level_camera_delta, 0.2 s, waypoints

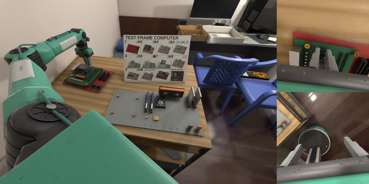R 430 290 65, 0 100 0, 77 0 -64, 110. L -373 514 766, 0 100 0, 95 0 -30, 17. Base. Head 40 47. Camera 574, 0 73 68, 100 0 0

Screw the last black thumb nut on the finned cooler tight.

R500500500500500500500 L497501500500448500500 B500500500
